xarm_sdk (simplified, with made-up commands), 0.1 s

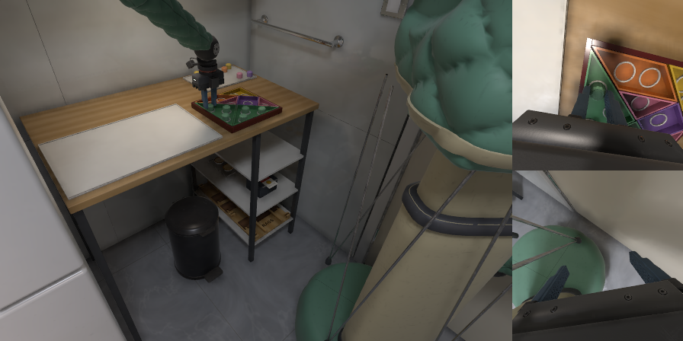R 23 -272 448, 40 -1 -92, -4 -100 -1, 110. L 478 637 890, 0 0 -100, 65 -76 0, 27. Base. Camera -589 511 1405, 79 -5 -62, -3 -100 4
right.set_servo_cartesian([22.6, -272.1, 448.3, -179.3, -23.4, -2.6])
right.set_gripper_position(850)
left.set_servo_cartesian([478.0, 636.8, 889.9, -179.9, 0.0, 40.5])
left.set_gripper_position(212)
base.move(0.0, 0.0, 0.0)

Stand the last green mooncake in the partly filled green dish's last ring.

right.set_servo_cartesian([22.6, -271.9, 448.4, -179.3, -23.3, -2.6])
left.set_servo_cartesian([477.9, 636.6, 889.2, -179.9, 0.0, 40.5])
left.set_gripper_position(312)
